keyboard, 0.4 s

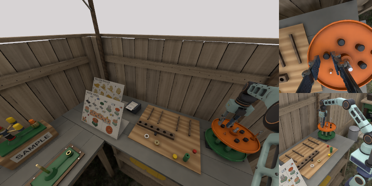R 583 534 405, -1 100 1, 91 1 -42, 35. Base. Camera 727, 0 57 82, 100 0 0

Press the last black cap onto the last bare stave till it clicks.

> a72 r30 w4
